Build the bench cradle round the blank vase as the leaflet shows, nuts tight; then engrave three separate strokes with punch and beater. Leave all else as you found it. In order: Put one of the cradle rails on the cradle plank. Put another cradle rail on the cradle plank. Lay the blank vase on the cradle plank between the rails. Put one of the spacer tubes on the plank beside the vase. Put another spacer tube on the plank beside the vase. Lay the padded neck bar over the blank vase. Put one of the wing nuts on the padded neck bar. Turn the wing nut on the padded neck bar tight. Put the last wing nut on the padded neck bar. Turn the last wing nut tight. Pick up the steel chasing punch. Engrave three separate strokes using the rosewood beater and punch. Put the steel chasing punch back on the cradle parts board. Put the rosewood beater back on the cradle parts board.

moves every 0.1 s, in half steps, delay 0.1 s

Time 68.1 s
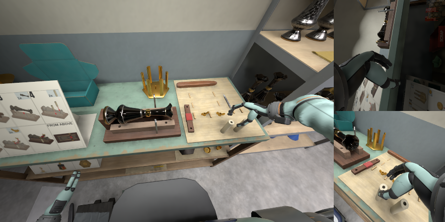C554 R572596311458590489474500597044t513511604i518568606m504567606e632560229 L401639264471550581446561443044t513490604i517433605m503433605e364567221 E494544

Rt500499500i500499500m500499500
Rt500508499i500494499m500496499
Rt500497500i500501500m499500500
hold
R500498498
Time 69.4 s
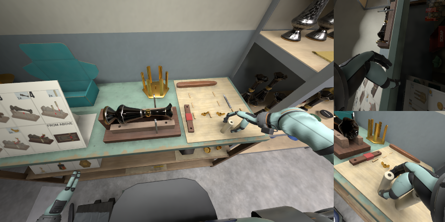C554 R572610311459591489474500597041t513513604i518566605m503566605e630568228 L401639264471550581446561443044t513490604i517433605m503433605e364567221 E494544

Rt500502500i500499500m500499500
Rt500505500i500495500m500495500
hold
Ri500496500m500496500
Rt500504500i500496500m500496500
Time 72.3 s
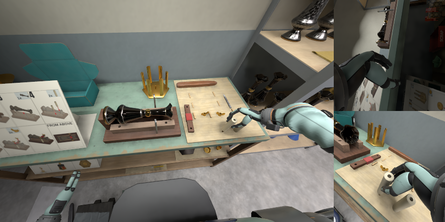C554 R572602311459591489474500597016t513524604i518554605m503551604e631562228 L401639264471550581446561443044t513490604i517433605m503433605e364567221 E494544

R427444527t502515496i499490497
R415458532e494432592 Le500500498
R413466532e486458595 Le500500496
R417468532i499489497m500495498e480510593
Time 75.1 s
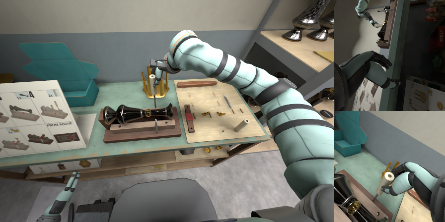C554 R488573341465593490474500597015t513525604i518554606m503551605e579556307 L401638263471550581446561443044t513490604i517433605m503433605e364566220 E494544

R502504498
R502504498
R502502498
hold
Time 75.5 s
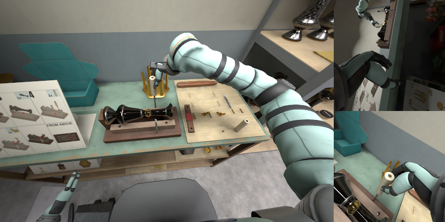C554 R487575341465593490474500597015t513525604i518554606m503551605e579557307 L401638263471550581446561443044t513490604i517433605m503433605e364566220 E494544

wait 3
R504498498
hold
R504496498
hold
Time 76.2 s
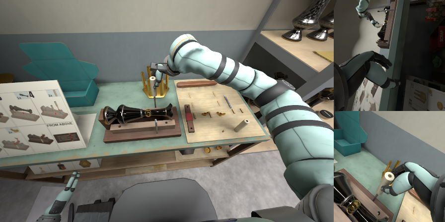C554 R488575341465593490474500597015t513525604i518554606m503551605e579557307 L401638263471550581446561443044t513490604i517433605m503433605e364566220 E494544

hold
hold
R502518498
R502538498
R502546498
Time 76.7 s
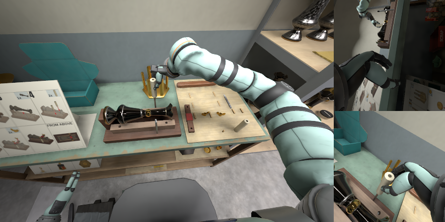C554 R488578341465593490474500597015t513525604i518554606m503551605e580558307 L401639264471550581446561443044t513490604i517433605m503433605e364566220 E494544

R502546498
R504546498
R504544498
R502544498
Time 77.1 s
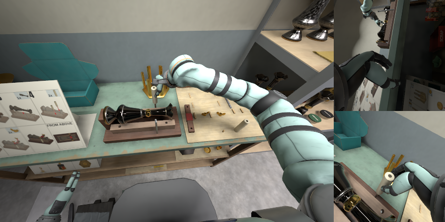C554 R488589341465593490474500597015t513525604i518554606m503551605e580566305 L401638263471550581446561443044t513490604i517433605m503433605e364566220 E494544

R502546498
R502546498
R502542498
R502532498
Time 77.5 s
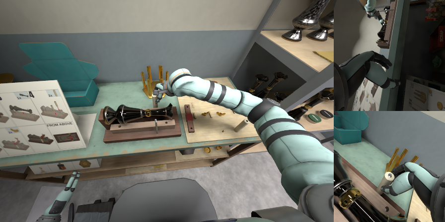C554 R488600341465593490474500597015t513525604i518554606m503551605e580572302 L401638263471550581446561443044t513490604i517433605m503433605e364566220 E494544

R502520496
R502508498t500514495i500489496m500496498
hold
hold
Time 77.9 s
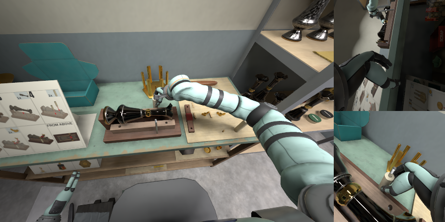C554 R488604341465593490474500597015t513525604i518554605m503551605e580576301 L401638263471550581446561443044t513490604i517433605m503433605e364566220 E494544

hold
Rt501511497i499492498m500497499
Rt500504499i500497499m500499499
Rt500499500i500501500m500501500
Rt500499500i500501500m500501500
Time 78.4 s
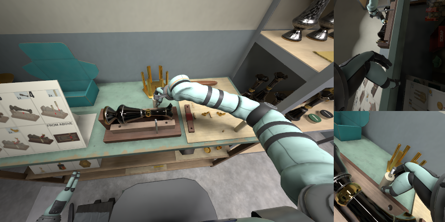C554 R488604341465593490474500597016t512524604i518554606m503551605e580576301 L401638263471550581446561443044t513490604i517433605m503433605e364566220 E494544

Rt500498500i500502500m500502500
Rt500498500i500502500m500503500
Rt500494500i500505500m500508500
Rt500490500i500509500m500512500
Rt500492500
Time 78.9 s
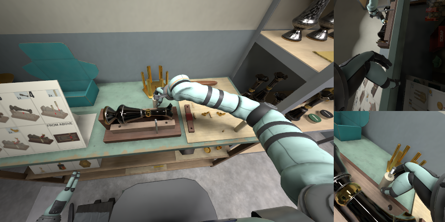C554 R488604341465593490474500597025t512520604i519559606m503557605e580576301 L401638264471550581446561443044t513490604i517433605m503433605e364566220 E494544

Rm500507500
Ri499502499
Rt501499500
Ri499501500
hold
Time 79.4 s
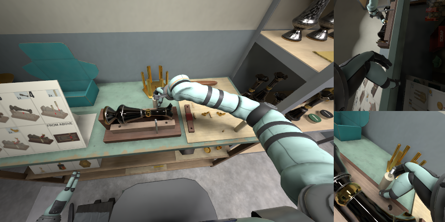C554 R488604341465593490474500597040t513513604i518566605m503566605e580576301 L401638264471550581446561443044t513490604i517433605m503433605e364566220 E494544

hold
R502498498
L502498498
R502500498e496498494 Le502500502
Re495492488 Le506498502
Re495488486 L502498498e508498498
Re495486486 Le508498496
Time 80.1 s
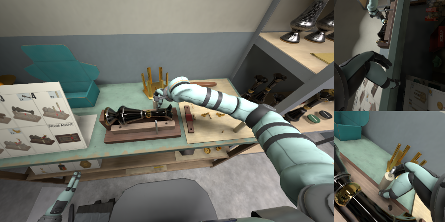C553 R488607342465593490474500597040t513513604i517566605m503566605e580577300 L401641265471550582446561443044t513490604i517433605m503433605e365569221 E494544

Re495482484 Le510496494
Re493478480 Le512494493
R502500498e491476478 Le514492493
Re491476480 Le516492493
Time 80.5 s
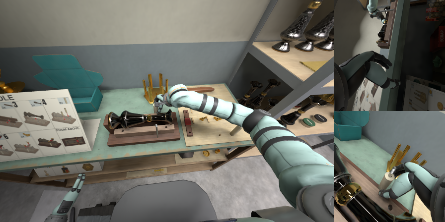C551 R487615346465593490474500597041t513513604i517566605m503566605e579581301 L401649268471550582446562443044t513490604i517433605m503433605e366575224 E494544

Re491476480 Le516492493
Re491474482 Le518492493
Re489474482 Le518492495
R502498498e489474482 Le520492495
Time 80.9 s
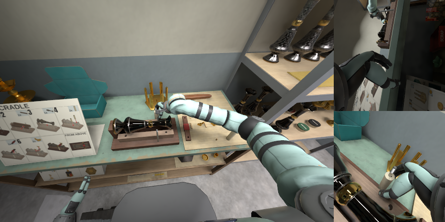C549 R487625351465593490474500597041t513513604i517566605m503566605e577585302 L400659273471549582446562443044t513490604i517433605m503433605e370584227 E494544

Re489472484 Le520490495
Re489476486 Le520490495
Re491480488 Le516492495
R504496498e492482490 L502496500e514492497
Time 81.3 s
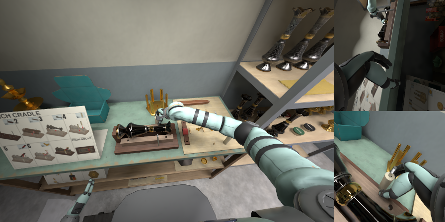C547 R486635354465593490474500597041t513513604i517566605m503566605e574589302 L400669277471550582446562443044t513490604i517433605m503433605e374592229 E494544

R502494498e494486492 Le510494498
Re494490496 L502496498
hold
hold
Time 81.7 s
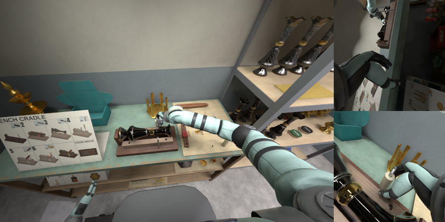C547 R486640356465593490474500597041t513513604i517566605m503566605e573591302 L400674279471550582446561443044t513490604i517433605m503433605e376596230 E494544

hold
hold
hold
R502448498
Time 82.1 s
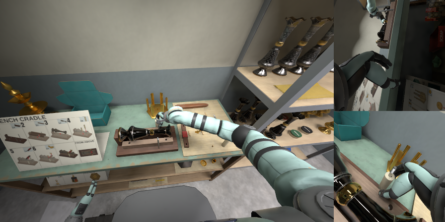C547 R486640356465593490474500597041t513513604i517566605m503566605e573591302 L400674279470550581446561443044t513490604i517433605m503433605e376596230 E494544

R504402498
R508390496
R518400493502496496500
R545440484509486488500
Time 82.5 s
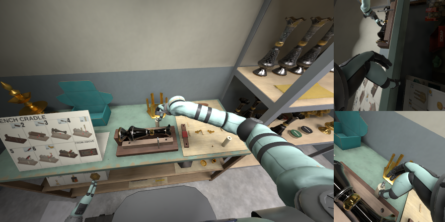C547 R487621356465593491474500597041t513513604i517566605m503566605e576584305 L400674279470550581446561443044t513490604i517433605m503433605e376596230 E494544

R575480475517478483500
R589500468519476481500
R591508466519476479500
R591510468519476479500e574472461
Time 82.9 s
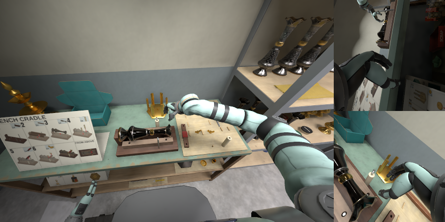C547 R504617351478598499459491591041t513513604i517566605m503566605e590579302 L400674279471550581446561443044t513490604i517433605m503433605e376596230 E494544

R589510468517476479500
R589512468517474477500
R589512468519474477500
R589512468519476479500
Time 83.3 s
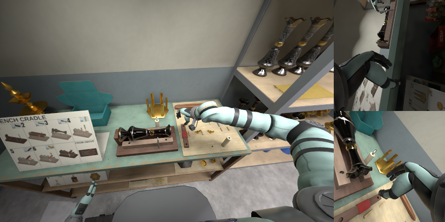C547 R524621346493599512441486580041t513513604i517566605m503566605e606573292 L400674279471550581446561443044t513490604i517433605m503433605e376596230 E494544

R589512466519476479500
R589512466519476479500
R589512468519476479500
R589512468517476479500
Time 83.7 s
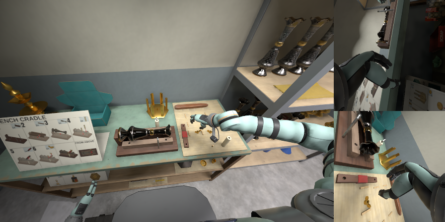C547 R544624340505596527425485565041t513513604i517566605m503566605e619565279 L400674279470550581446561443044t513490604i517433605m503433605e376596230 E494544

R587512468517476479500
R587512468519478479500
R589512468519478479500
R589512468519476479500
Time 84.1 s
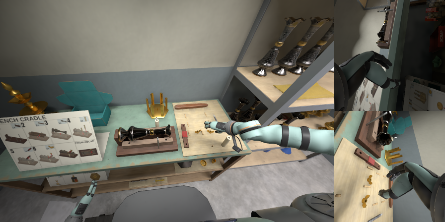C547 R564627334513589543413490548041t513513604i517566605m503566605e627555265 L400674279470550581446561443044t513490604i517433605m503433605e376596230 E494544

R589512468519476479500
R587514468519476479500
R581512472519478481500
R551506482511488487500
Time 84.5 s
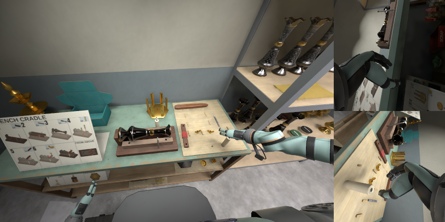C547 R583630328516579559405497530041t513513604i517566605m503566605e630548252 L400674279470550581446561443044t513490604i517433605m503433605e376596231 E494544

R520502491
hold
R498498502
R498498502500500500500
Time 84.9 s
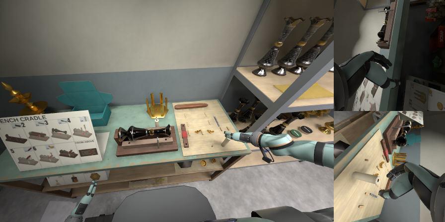C547 R588630327517577562404500526041t513513604i517566605m503566605e631549247 L400674279470550581446561443044t513490604i517433605m503433605e376596231 E494544

hold
hold
hold
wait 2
R496498500
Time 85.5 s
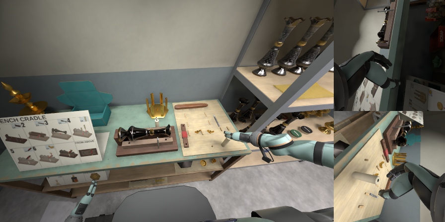C547 R588630327517577562404500526041t513513604i517566605m503566605e631549247 L400674279470550581446561443044t513490604i517433605m503433605e376596231 E494544

hold
hold
R500496498
hold
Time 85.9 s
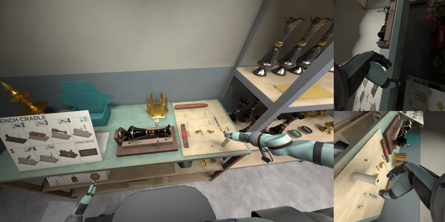C547 R587631327517577562404500526041t513513604i517566605m503566605e631549247 L400674279470550581446561443044t513490604i517433605m503433605e376596231 E494544

R500514500
R498546500
R496562500
R498560500
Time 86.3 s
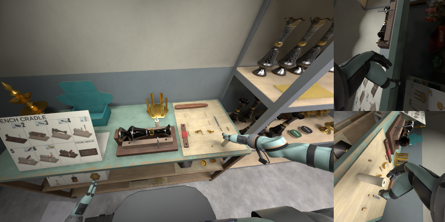C547 R587638327517577562404500526041t513513604i517566605m503566605e631554248 L400674279470550581446561443044t513490604i517433605m503433605e376596231 E494544

R500540498
R500516498
hold
hold
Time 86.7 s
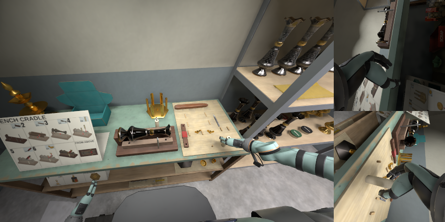C547 R587645327517577562403500526041t513513604i517566605m503566605e630563248 L400674279470550581446561443044t513490604i517433605m503433605e376596231 E494544

Rt500503500i500497500m500498500
Rt500505500i500495500m500495500
Ri500495500
Rt500504500i500495500m500495500
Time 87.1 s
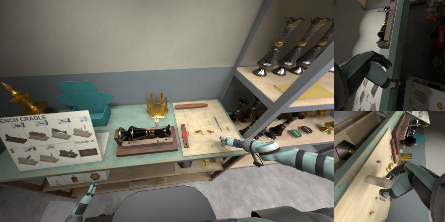C547 R587645327517577562404500526035t513516604i517563605m503563605e630563248 L400674279470550581446561443044t513490604i517433605m503433605e376596231 E494544

Rt500503500i500495500m500495500
Rt500503500i500495500
Rt500503500i500495500m500495500
Rt500503500i500495500m500495500
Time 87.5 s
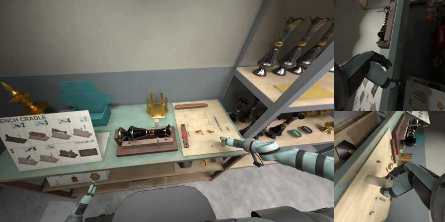C547 R587645327517577562404500526025t513519604i517557605m503558605e630563248 L400674279470550581446561443044t513490604i517433605m503433605e376596231 E494544

Rt500503500i500495500
Rt499503500i500494500m500495500
Rt499499500i500499499m500495500
Ri500500499m500495500
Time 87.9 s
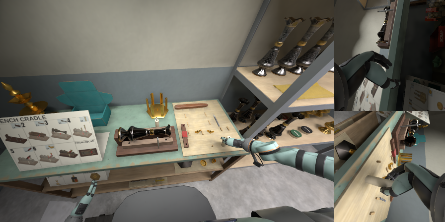C547 R587645327517577562404500526019t513521604i517553606m503552605e630563248 L400674279470550581446561443044t513490604i517433605m503433605e376596231 E494544

Rt500499500m500495500
Rt500501500m500499500
Rt501508499i500496499m501499499
Rt501512498i500494499m501499499
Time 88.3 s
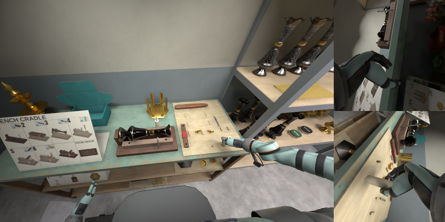C547 R587645327517577562404500526019t513519605i517553605m503549606e630563248 L400674279470550581446561443044t513490604i517433605m503433605e376596231 E494544

Rt500509498i500496499
Rt500508498i500495499m500497499
Rt500509498i500493498m500496498
Rt501510498m500495498
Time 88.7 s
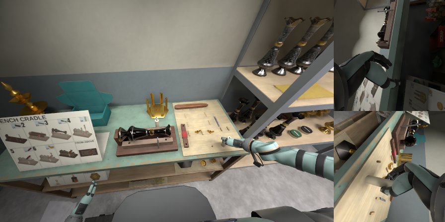C547 R587645327517577562404500526017t513522604i518553605m504550606e630563248 L400674279470550581446561443044t513490604i517433605m503433605e376596231 E494544

Rt501512497i499491497m500494497
Rm500495498
Rt501513497m500495498
hold
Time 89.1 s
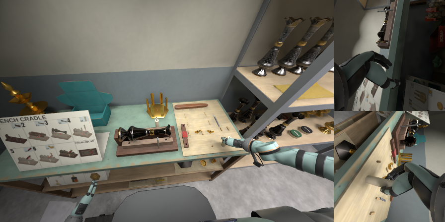C547 R587645327517577562404500526016t513522604i517552605m503549605e630563248 L400674279470550581446561443044t513490604i517433605m503433605e376596231 E494544

R498490498t501514496
R494454498i500491497
R486418499500498500500
R452426498500492500500t501515496i500490497m500495498
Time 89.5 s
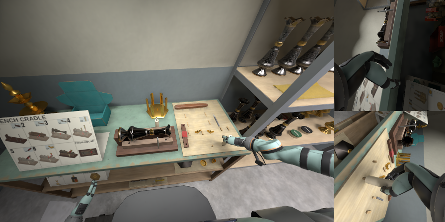C547 R586638327517577562404500526016t513522604i518552605m503549605e631559248 L400674279470550581446561443044t513490604i517433605m503433605e376596230 E494544

R420450498502486500500t501516495i499489496m500494497
R408464496500484500500
R404468496500484500500m501494498
R402470496500486500500m501495498
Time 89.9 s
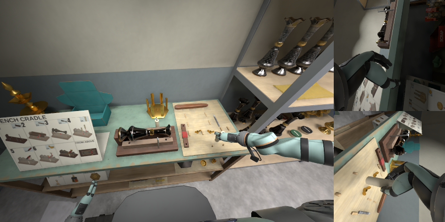C547 R569628326511576563401500517015t512523604i517552605m503548605e630550255 L400674279470550581446561443044t513490604i517433605m503433605e376596231 E494544

R402470496498486502500
R404470496500484502500
R402470494500484500500
R402470494500484500500
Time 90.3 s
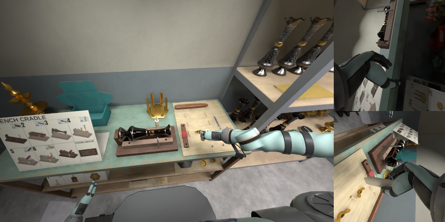C547 R547622325504576564400500506015t512522604i517552605m503548605e627553266 L400674279470550581446561443044t513490604i517433605m503433605e376596231 E494544

R404470496500484502500e465522570
R404470496500484502500
R402470496500484500500
R402470494500484500500
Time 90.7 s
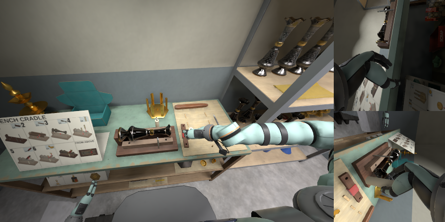C547 R525616324496577564400500494015t512522604i517552605m503548605e619558281 L400674279470550581446561443044t513490604i517433605m503433605e376596230 E494544

R404468494500486500500
R404468496500486502500
R404470494500484502500 L500496498
R404470494500484500500
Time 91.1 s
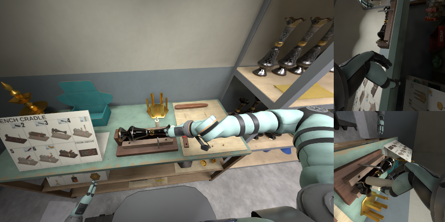C547 R503610323489577563402500482015t512523604i517552605m503548605e604563297 L400674279470550581446561442044t513490604i517433605m503433605e376596230 E494544

R412470494500486500500
R448480494
R484492497
R502496498
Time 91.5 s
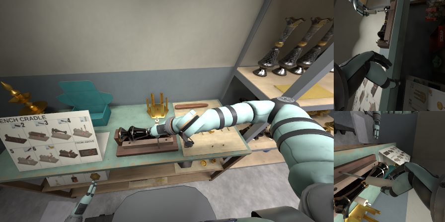C547 R488606321485577562403501475015t512523604i517552605m503548605e589562308 L400674279471550581446561443044t513490604i517433605m503433605e377596230 E494544

R506496498500498502500
hold
hold
hold
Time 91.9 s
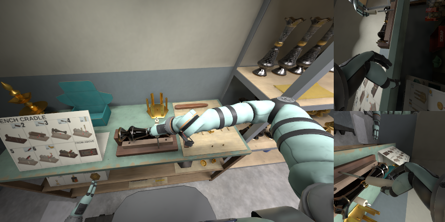C547 R487606322483577562403500474015t512523604i517552605m503548605e589562308 L400674279470550581446561443044t513490604i517433605m503433605e376596230 E494544

hold
hold
R504498498
hold
hold
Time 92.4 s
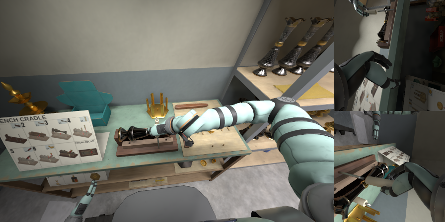C547 R487606322483577562403500474015t512523604i517552605m503548605e589562308 L400674279470550581446561443044t513490604i517433605m503433605e376596230 E494544

hold
R502502498492500496500
R502508500486500493500
R502504500490500494500
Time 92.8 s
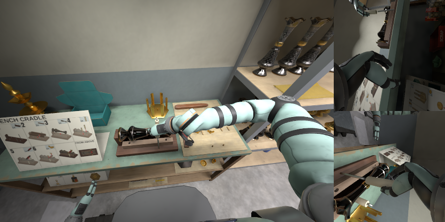C547 R488607322485580559403501474015t512523604i517552605m503548605e589562308 L400674279470550581446561443044t513490604i517433605m503433605e376596230 E494544

hold
hold
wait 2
R500502498
R500506498
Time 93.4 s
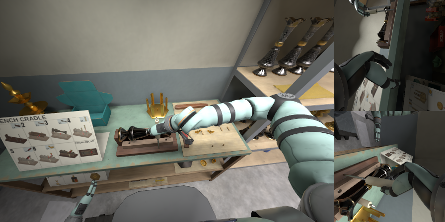C547 R488607322486582556403502474015t512523604i517552605m503548605e588560309 L400674279470550581446561443044t513490604i517433605m503433605e376596230 E494544

hold
R502500498
R502502498
R502504498
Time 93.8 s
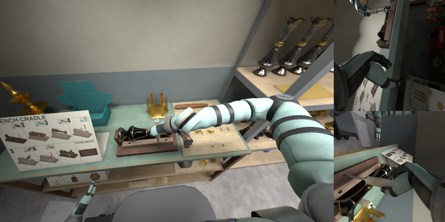C547 R488609322486582556403502474015t512523604i517552605m503548605e588561309 L400674279470550581446561443044t513490604i517433605m503433605e376596230 E494544

R502506498
R502506498
R502502498
hold
